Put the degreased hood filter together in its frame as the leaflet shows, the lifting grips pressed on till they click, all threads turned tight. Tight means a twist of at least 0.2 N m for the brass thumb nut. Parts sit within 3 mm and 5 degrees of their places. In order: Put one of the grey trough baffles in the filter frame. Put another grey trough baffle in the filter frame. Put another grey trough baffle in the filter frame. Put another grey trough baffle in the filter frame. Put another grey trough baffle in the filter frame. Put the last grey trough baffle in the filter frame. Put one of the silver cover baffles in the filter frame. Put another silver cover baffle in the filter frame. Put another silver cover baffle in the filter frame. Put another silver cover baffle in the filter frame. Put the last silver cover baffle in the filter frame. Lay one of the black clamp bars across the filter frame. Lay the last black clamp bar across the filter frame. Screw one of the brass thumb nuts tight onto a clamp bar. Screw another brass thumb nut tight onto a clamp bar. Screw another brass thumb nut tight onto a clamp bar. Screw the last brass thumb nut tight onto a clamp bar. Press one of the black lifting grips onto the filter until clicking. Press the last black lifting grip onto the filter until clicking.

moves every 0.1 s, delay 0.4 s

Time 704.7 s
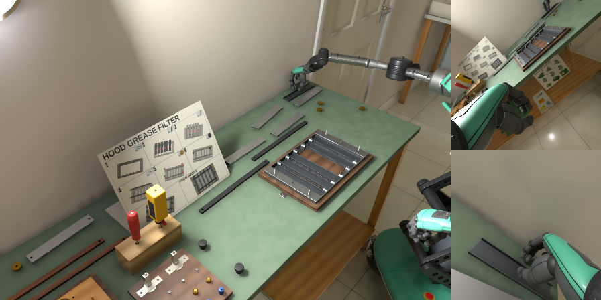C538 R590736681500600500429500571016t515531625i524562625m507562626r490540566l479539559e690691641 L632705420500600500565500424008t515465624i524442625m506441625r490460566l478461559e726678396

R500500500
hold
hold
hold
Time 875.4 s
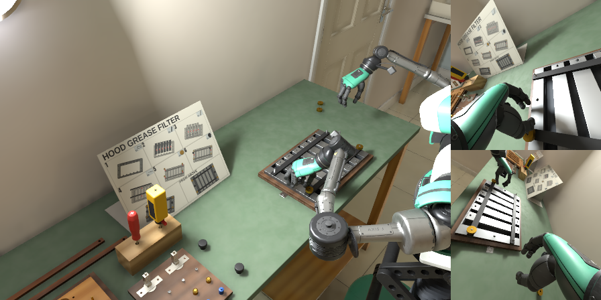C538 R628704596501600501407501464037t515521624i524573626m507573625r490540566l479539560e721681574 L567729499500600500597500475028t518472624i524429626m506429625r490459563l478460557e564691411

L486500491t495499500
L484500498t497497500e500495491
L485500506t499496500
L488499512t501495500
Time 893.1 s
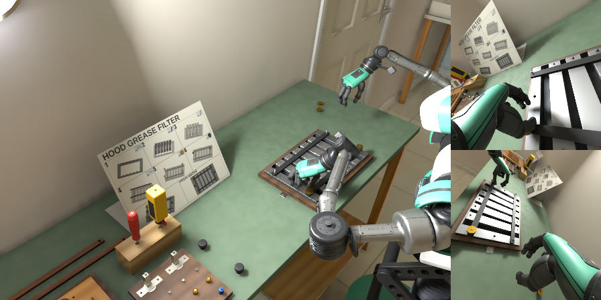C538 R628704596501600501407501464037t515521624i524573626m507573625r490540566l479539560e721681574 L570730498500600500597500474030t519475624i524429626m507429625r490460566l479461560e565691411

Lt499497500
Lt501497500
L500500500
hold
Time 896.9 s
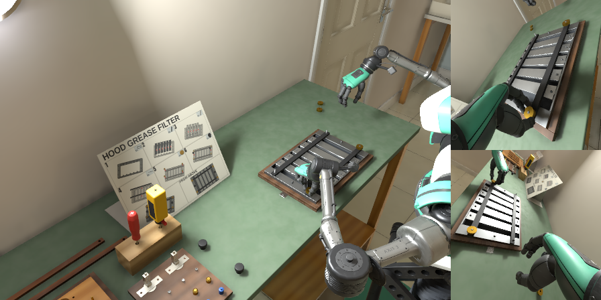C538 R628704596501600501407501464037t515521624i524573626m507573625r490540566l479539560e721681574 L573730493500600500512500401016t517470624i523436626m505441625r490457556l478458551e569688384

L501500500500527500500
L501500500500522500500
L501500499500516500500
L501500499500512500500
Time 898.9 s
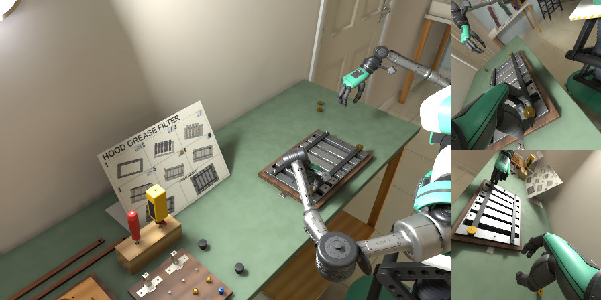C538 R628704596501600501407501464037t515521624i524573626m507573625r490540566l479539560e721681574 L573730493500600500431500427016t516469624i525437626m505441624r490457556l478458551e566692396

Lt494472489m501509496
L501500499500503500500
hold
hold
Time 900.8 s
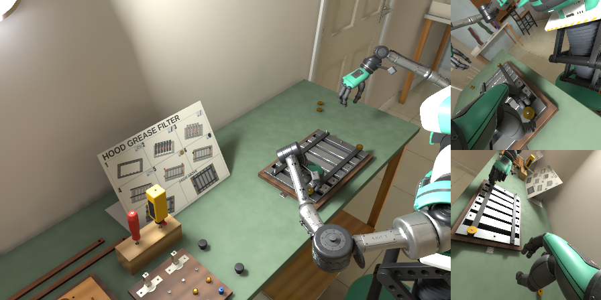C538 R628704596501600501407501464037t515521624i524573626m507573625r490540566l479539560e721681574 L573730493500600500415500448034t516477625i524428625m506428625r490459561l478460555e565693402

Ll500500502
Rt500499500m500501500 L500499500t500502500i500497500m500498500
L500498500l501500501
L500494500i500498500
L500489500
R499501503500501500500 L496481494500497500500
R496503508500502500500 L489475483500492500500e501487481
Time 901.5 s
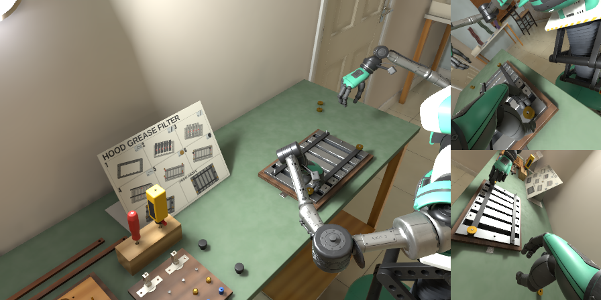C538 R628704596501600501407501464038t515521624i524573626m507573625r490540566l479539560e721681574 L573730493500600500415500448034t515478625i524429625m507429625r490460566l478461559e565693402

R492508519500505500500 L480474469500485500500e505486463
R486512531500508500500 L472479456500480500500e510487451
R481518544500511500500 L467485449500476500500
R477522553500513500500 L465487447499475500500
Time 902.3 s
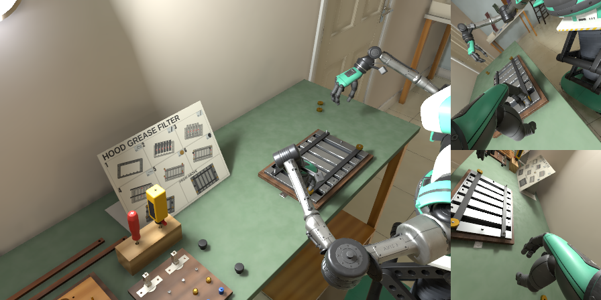C538 R623709608500600500403500474039t515520624i524573626m507574625r490540566l479539560e711691576 L562717477500600501432500427037t515479625i524427625m507427625r490460566l479460559e569686384

R491535524502506500500 L466488447500475500500
R497527512502503500500 L467488447499475500500
R500516504 L468488450499477500500
L471489455500479500500
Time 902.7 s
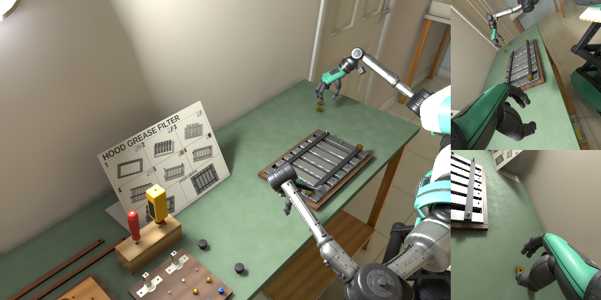C538 R613720630500600498400500492039t515520624i524573626m507574625r490540566l479539560e690696577 L548712456500600500462500408037t515479625i524427625m507427625r490460566l479460559e579683366

L477491464500483500500
L484494476500488500500
L491497487499494500500
hold
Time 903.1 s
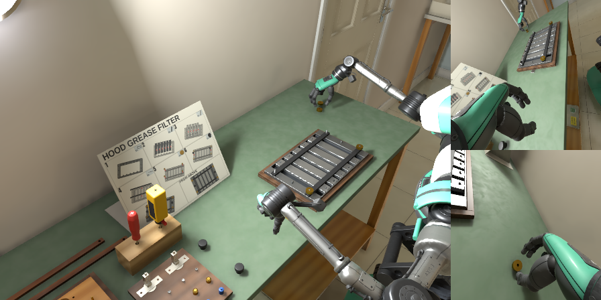C538 R610731636500600499400500497039t515520624i524573626m507574625r490540566l479539560e685698576 L534707435500600500496500400037t515479625i524427625m507427625r490460566l479460559e589679355

hold
R500500500
hold
hold
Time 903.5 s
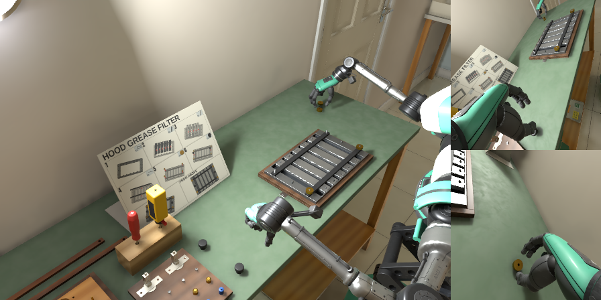C538 R610731636500600500400500497039t515520624i524573626m507574625r490540566l479539560e686698576 L527705424501600500514500401037t515479625i524427625m507427625r490460566l479460559e592678352

hold
R500500500
R500501500
R500502500
R500503500
R499504500
R500505500
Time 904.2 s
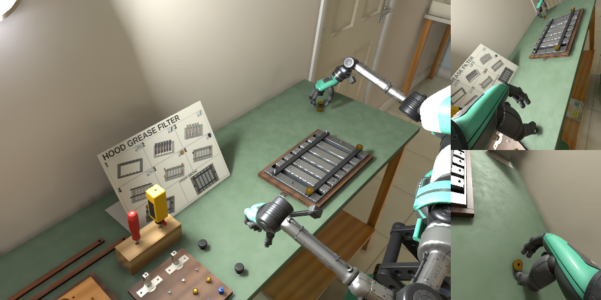C538 R610732636500600500400500498039t515520624i524573626m507574625r490540566l479539560e686698576 L527705424500600499514499401037t515479625i524427625m507427625r490460566l479460559e592678352

R500505500
R500505500
R500505499
R501506499
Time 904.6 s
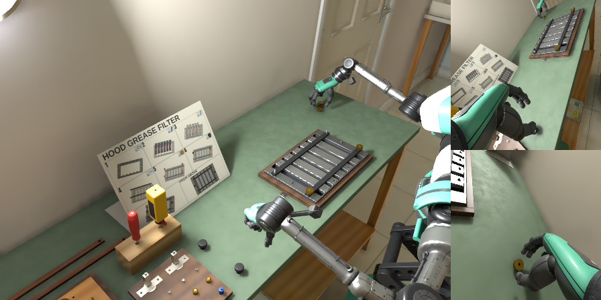C538 R610733636500600500400500498039t515520624i524573626m507574625r490540566l479539560e685699576 L527705424500600499514499401037t515479625i524427625m507427625r490460566l479460559e592678352

R501505500
R500505500
R500505500
R500505500
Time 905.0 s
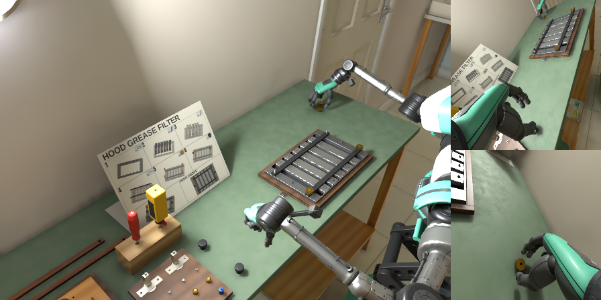C538 R610735636500600500400500498039t515520624i524573626m507574625r490540566l479539560e685699576 L527705424500600499514499401037t515479625i524427625m507427625r490460566l479460559e592678352

R500505500
R500505500
R500499500
Ri500501500
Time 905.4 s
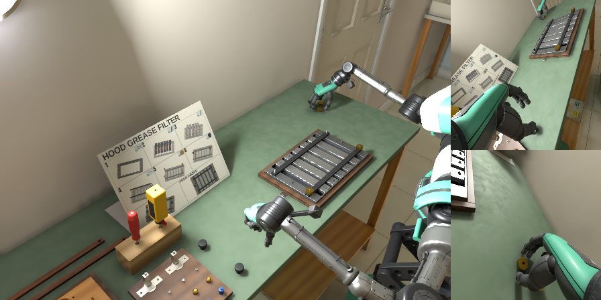C538 R610738636500600500400500497039t515520624i524573626m507574625r490540566l479539560e686700576 L527705424500600499514499401037t515479625i524427625m507427625r490460566l479460559e592678352

hold
R501500500
hold
hold
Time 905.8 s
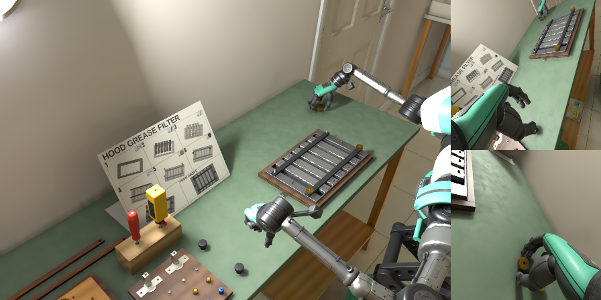C538 R610738636500600500400500498038t515520624i524573626m507574625r490540566l479539560e685701576 L527705423500600500514499401037t515479625i524427625m507427625r490460566l479460559e592678352

Rt500502500i500497500m500498500
Rt500504500i500495500m500496500
Ri500494500m500496500
Rt500504500i500494500m500496500
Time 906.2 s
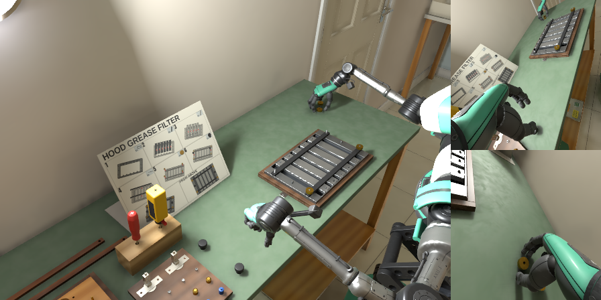C538 R610738636500600500400500498039t515520624i524573625m507574625r490540566l479539560e686701576 L527705424500600499514499401037t515479625i524427625m507427625r490460566l479460559e592678352

Ri500494500m500496500
Rt500503500i500494500m500496500
Rt500503500i500494500m500496500
Rt500503500i500498499m500495500
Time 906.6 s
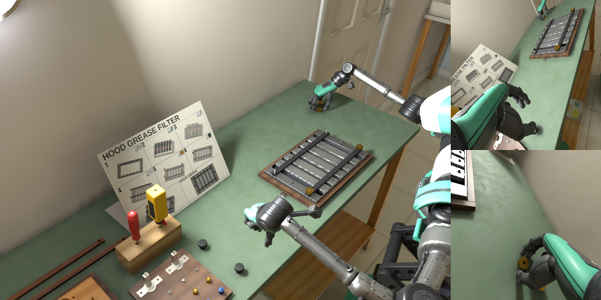C538 R610738636500600500400500498030t515524624i524568626m507570625r490540566l479539560e686701576 L527705424500600499514499401037t515479625i524427625m507427625r490460566l479460559e592678352

Rt500499500i500500499m500495500
Rm500495500
Rt501505499i499496499m500500499
Rt501511498i499494499m500499499r500500497l500500498
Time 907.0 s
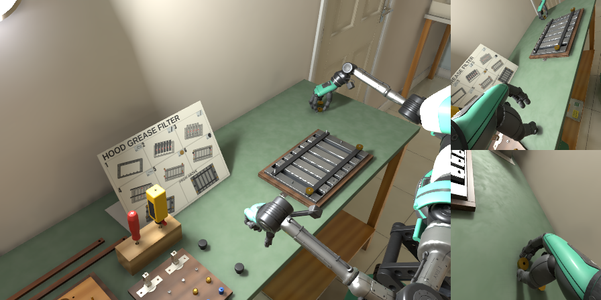C538 R610738636500600500400500498023t515526624i524562626m507564625r490540566l479539560e686701576 L527705424500600499514499401037t515479625i524427625m507427625r490460566l479460559e592678352

Rt501508499i499497500m500501499
Ri499496500m499498500r500500497l500500497
R500499500t501507499i499495499m499497499r500500497
R500494500t501508498r500500497l501501498
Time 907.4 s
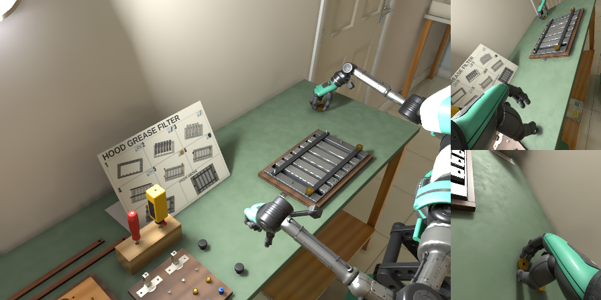C538 R610738636500600500400500498022t515526624i524561625m507562625r490540566l479539560e686701576 L527705424500600499514499401037t515479625i524427625m507427625r490460566l479460559e592678352

R500487500t501510498i499493498m500496498r500500497l501501498
R500473497500498500500r500500497l501501498
R499463491500495500500l500500498
R497462475500486500500m500496499r500501498l500500498
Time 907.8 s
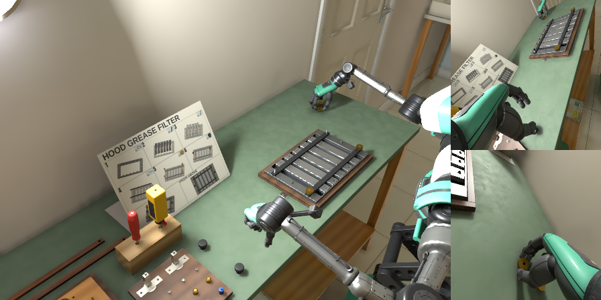C538 R610738636500600500400500498021t515527624i524561626m506563625r490540562l479540556e686701576 L527705424500600499514499401037t515479625i524427625m507427625r490460566l479460559e592678352

R495469459500477500500t501511498l500500498
R495481448499471500500i499493498r499501498l500501498
R495491445499470499500t501513497m500495498r499501499
R495497443499469499500i499492498
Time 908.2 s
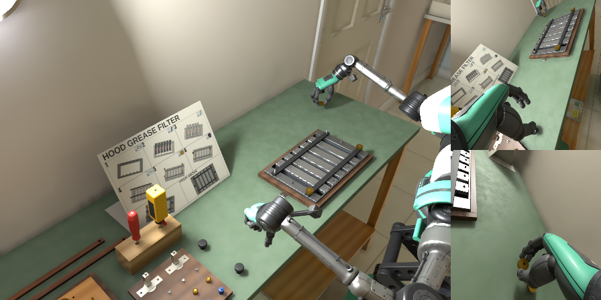C538 R610729635500600500400500495020t514527624i524561626m506562625r490540559l479541554e686698577 L527705424500600499514499401037t515479625i524427625m507427625r490460566l479460559e592678352

R494499443499468500500r500502499
R494500443498468500500t502513497e496506498
R495501444498469500500
R496503449498472500500
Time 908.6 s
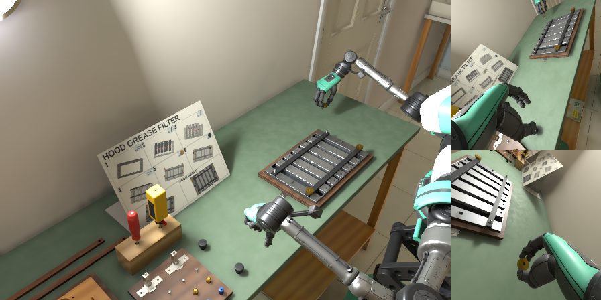C538 R608720614500600501411501455019t514527625i524560626m506562625r490541557l478541551e687698577 L527705424500600499514499401037t515479625i524427625m507427625r490460566l479460559e592678352

R496505456499475500500
R497507470499483500500
R498508483499491500500
R500506493
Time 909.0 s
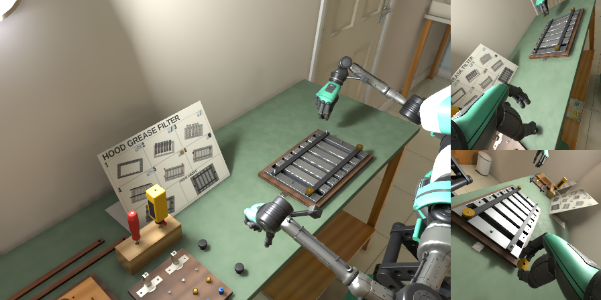C538 R606720591500600501438501422019t513527625i524560626m506562625r490543556l478541551e687701576 L527705424500600499514499401037t515479625i524427625m507427625r490460566l479460559e592678352

R500502498499499500500t503509498i498495498m500496499
hold
hold
Ri499494498m500497499
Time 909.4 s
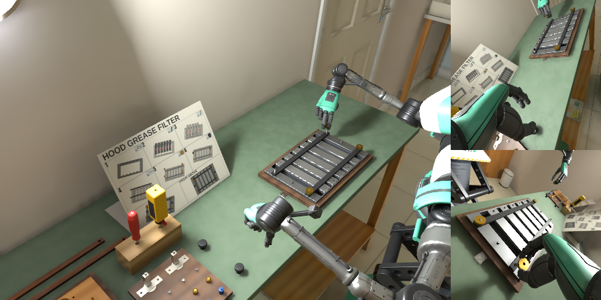C538 R605723581500600501455501411019t513527625i524560626m506562625r490543556l478541551e684704574 L527705424500600499514499401037t515479625i524427625m507427625r490460566l479460559e592678352

R501500499
R503500499
R504501499
R502503499
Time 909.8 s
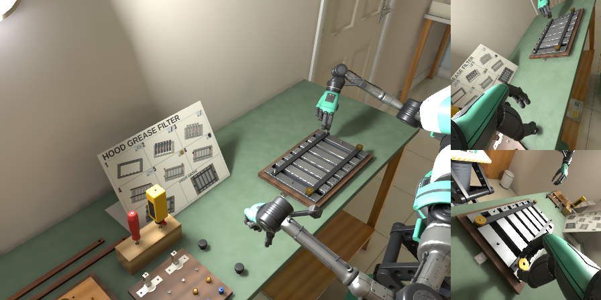C538 R605723581500600500455500411020t515527625i524560626m506562626r490543556l478541551e684704574 L527705424500600499514499401037t515479625i524427625m507427625r490460566l479460559e592678352

R501505499
R500506500
R500506500
R500506500
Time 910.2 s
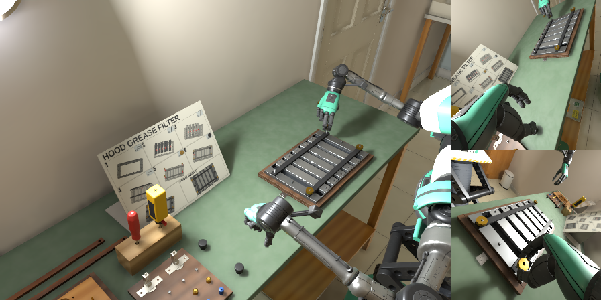C538 R606723580500600500455500411020t515527625i524560626m507562626r490543556l478541551e685705574 L527705424500600499514499401037t515479625i524427625m507427625r490460566l479460559e592678352

R500505500
R500504500
R500503500
R501503500
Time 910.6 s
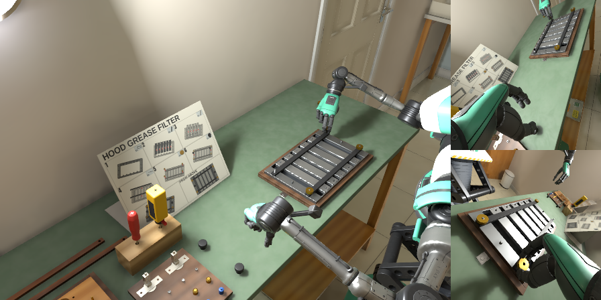C538 R606726580500600500455500411020t515527625i524560626m507562626r490543556l478541551e686705574 L527705424500600499514499401037t515479625i524427625m507427625r490460566l479460559e592678352

R501503500
hold
R500502500t501511497i499494498m499496498
Rt501512497m499495498
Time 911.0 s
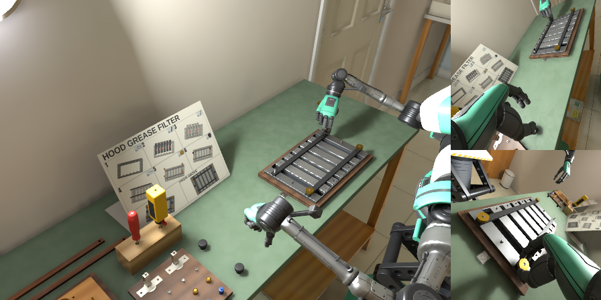C538 R606727580500600500455500411019t515527625i524560626m507562626r490543556l478541551e686706574 L527705424500600499514499401037t515479625i524427625m507427625r490460566l479460559e592678352

Ri499493498
Rt500509498i499495499m500496499
R498500499500500499500t500503500i500498500m500499500
R497499496t500499500i500501500m500501500
R500500490t500499500i500502500m500502500
R503500484t500500499i500503500m500503500
R502500481500499500500t500501499i500503500m500503500
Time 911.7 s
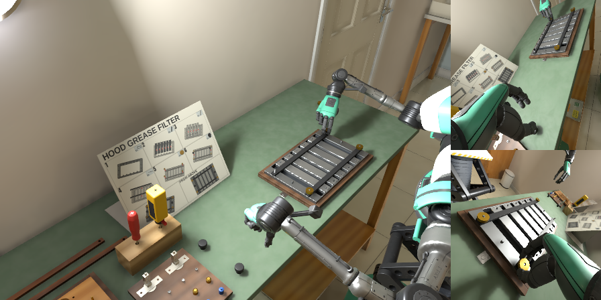C538 R606728580500600500455500411018t515528624i524559625m506562625r490543556l478541551e686706574 L527705424500600499514499401037t515479625i524427625m507427625r490460566l479460559e592678352

R498499480t501501499i500507500m500506500r500499501l500499501
R491499483i500509500m500506500r500500503l500499504
R485499489t499506499r500499504l500499503
R482499497t497507499r500497504l501499505
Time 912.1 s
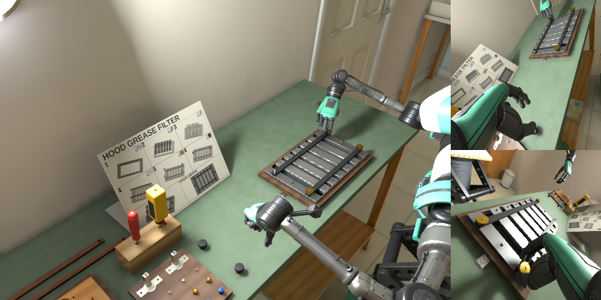C538 R606728577501600500455501411028t514520625i524561626m506564625r490543556l478541551e687707574 L527705424500600499514499401037t515479625i524427625m507427625r490460566l479460559e592678352

R482500505t493506499r500498505l501499504
R487500512t491502499r500500504l501499504
R493501517t492498500r500501503l500500502
R502500518t494495501r500500502l500500501
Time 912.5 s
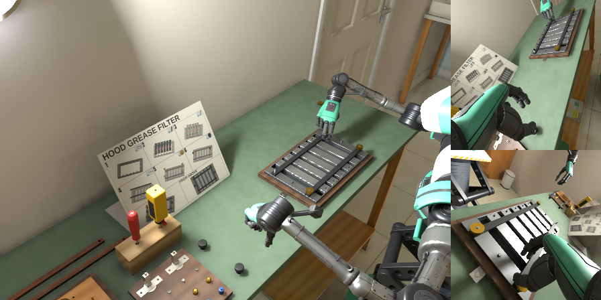C538 R604728571501600500456501410038t520518625i524570626m506570625r490542559l478540554e686708573 L527705424500600499514499401037t515479625i524427625m507427625r490460566l479460559e592678352

R509501516t497492501
R515500510t500492501r500499501
R517499502t503494501r500500501
R516499493t504497501
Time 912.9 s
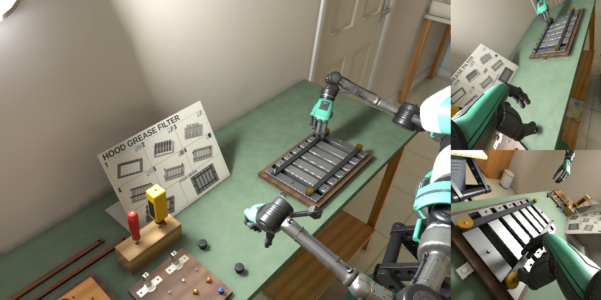C538 R599727574501600500456500410028t514528623i524571626m506571625r490541564l479539559e679707573 L527705423500600499514499401037t515479625i524427625m507427625r490460566l479460559e592678352

R513500488t506500501
R505500484
R498499483t504505500
R490499485
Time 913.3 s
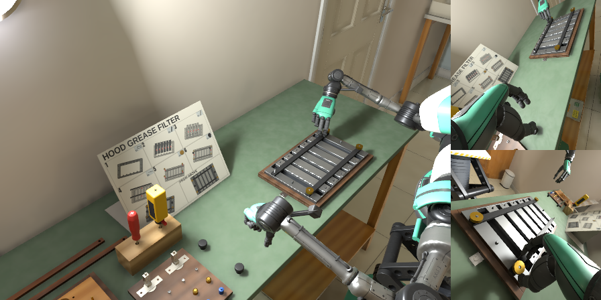C538 R603728579500600500456500410038t509518624i524571626m506571625r490540566l479539559e683707573 L527705424500600499514499401037t515479625i524427625m507427625r490460566l479460559e592678352

R485500490t500507499
R483500498t498505499
R484500506
R488500513t493501500
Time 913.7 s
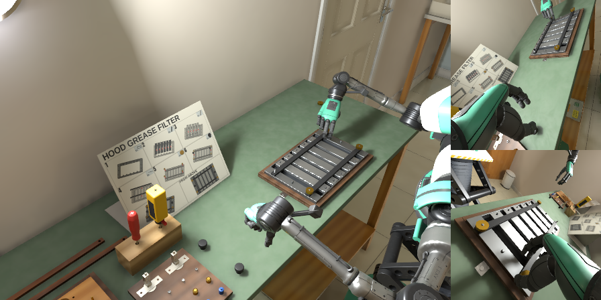C538 R606728573501600500456501410041t517515625i524571626m506571625r490540566l479539559e687708573 L527705424500600499514499401037t515479625i524427625m507427625r490460566l479460559e592678352

R494501517t493498500
R502501519t493495501
R509501517t495492501
R515501511t498489501
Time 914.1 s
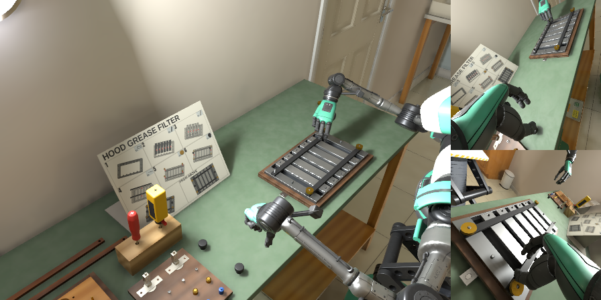C538 R600728571501600500456500410031t520525624i524571626m506571625r490540566l479539559e682708572 L527705423500600499514499401037t515479625i524427625m507427625r490460566l479460559e592678352

R518501504t502489501
R518500496t505492501e521498503
R514499489t508497501
R506499484t506501501
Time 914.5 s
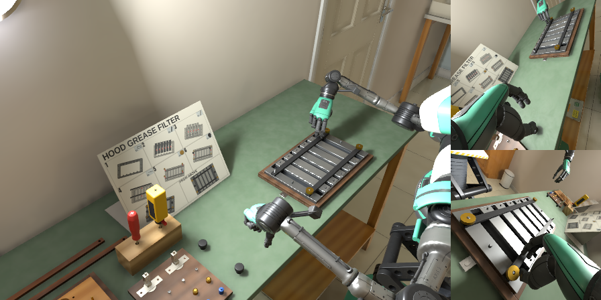C538 R600728577500600500456500410029t511528623i524571626m506571625r490540566l479539559e680707573 L527705423500600499514499401037t515479625i524427625m507427625r490460566l479460559e592678352

R498500483t505503500
R491500486t502504500
R486500491t500506500
R484500499t498505500
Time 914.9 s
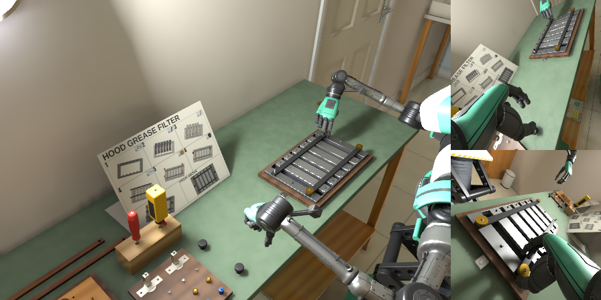C538 R606728577500600500456501410042t513515624i524571626m506571625r490540566l479539559e687706574 L527705424500600499514499401037t515479625i524427625m507427625r490460566l479460559e592678352

R484500506t495505500
R487500512t491503499
R493501517t490498500
R502501519t491495500
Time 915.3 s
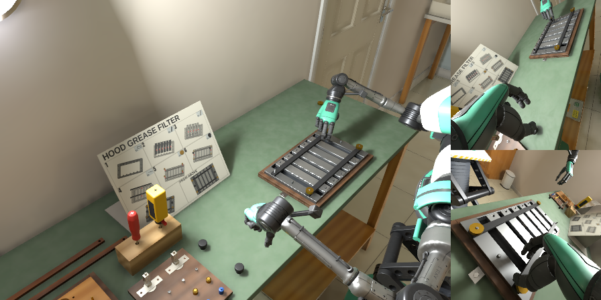C538 R604728571501600500456501410039t521517625i524571626m506571625r490540566l479539559e686708573 L527705424500600499514499401037t515479625i524427625m507427625r490460566l479460559e592678352

R509501517t494492501
R515501512t498490501
R518501506t502490501
R515500504t505492501
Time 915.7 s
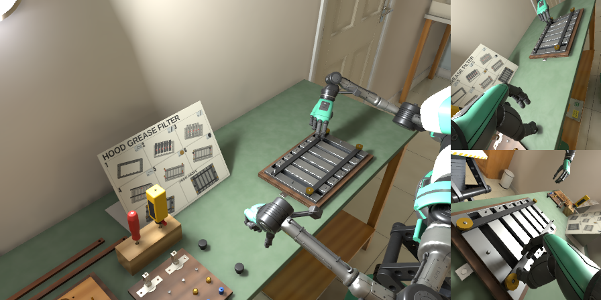C538 R598728574501600500456500410028t516528623i524571626m506571625r490540566l479539559e680707573 L527705423500600500514499401037t515479625i524427625m507427625r490460566l479460559e592678352

R509500504t507496501
R503499503t504502500
R501500502t502506500
hold
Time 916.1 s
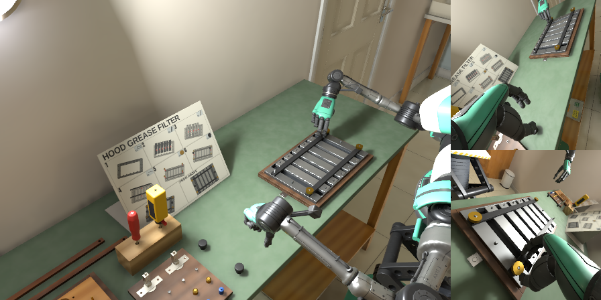C538 R603728579500600500456500410036t507520624i524571626m506571625r490540566l479539559e683706573 L527705424500600499514499401037t515479625i524427625m507427625r490460566l479460559e592678352

hold
hold
R503499492
R505499484
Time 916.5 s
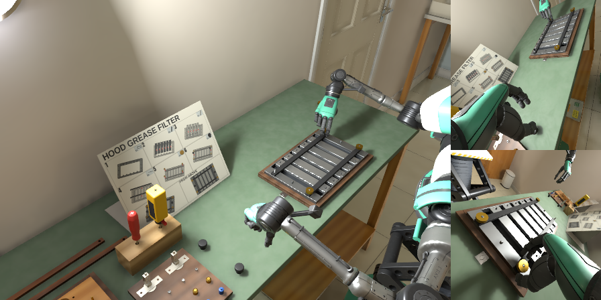C538 R605728580500600500456500410037t514519624i524571626m506571625r490540566l479539559e685706574 L527705424500600499514499401037t515479625i524427625m507427625r490460566l479460559e592678352

R503499480
R497499482t501504499
R490499485t500507499
R485500489t499508499
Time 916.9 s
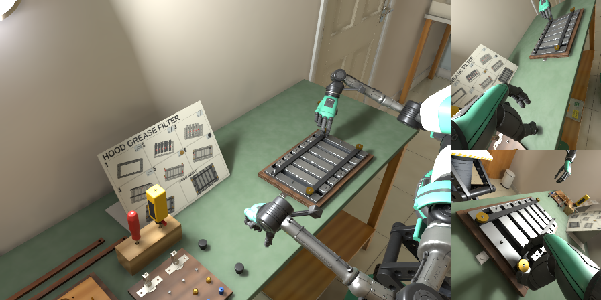C538 R605728579500600500456500410035t514521625i524571626m506571625r490540566l479539559e685706574 L527705424500600499514499401037t515479625i524427625m507427625r490460566l479460559e592678352

R482500497500500501500t497507499
R482500506t495504499
R488500513t496501500
R494500516t497498500
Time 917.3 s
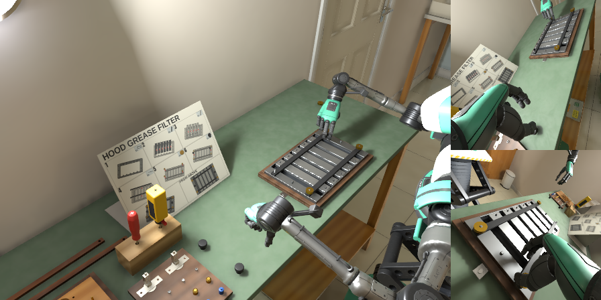C538 R605728572501600500456501410037t518519625i524571626m506571625r490540566l479539559e687708573 L527705424500600499514499401037t515479625i524427625m507427625r490460566l479460559e592678352

R502500516t499497501
R509500514t500494501
R515499509t501495501
R518500503t503494501
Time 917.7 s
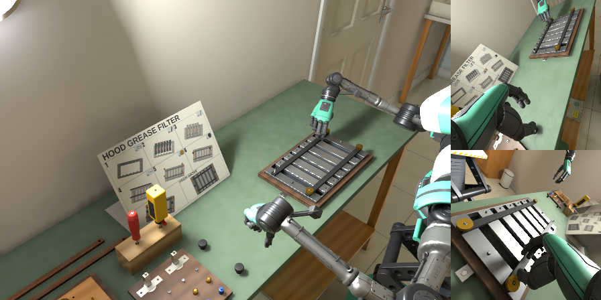C538 R599728573500600500456500410029t515527624i524571626m506571625r490540566l479539559e680708572 L527705423500600499514499401037t515479625i524427625m507427625r490460566l479460559e592678352

R518500495t506495501
R514500488t508498501
R507499482t508502500
R499499481t506505500
